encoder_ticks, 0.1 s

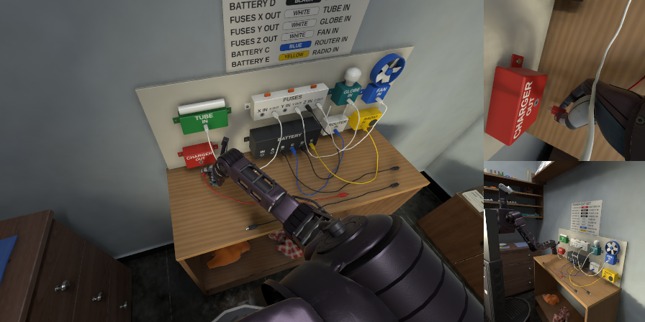R joints 17 24 -13 81 30 -63 141, 568 -226 864, 75 52 -42, -16 -47 -87, 1, tips 14 30 104, 14 50 105, 6 38 53, -8 36 47, -18 35 43. Torso joints 782. Base. Head -37 50. Camera 113 -49 1499, 51 -38 -77, -60 -80 0
2245,2322,1904,2967,2392,1337,3651,1,14,30,104,14,50,105,6,38,53,-8,36,47,-18,35,43,782,0,0,2048,1625,2621

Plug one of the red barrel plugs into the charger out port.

2251,2321,1904,2958,2392,1337,3648,0,15,39,101,15,41,102,6,38,53,-8,36,48,-18,34,44,782,0,0,2048,1626,2621
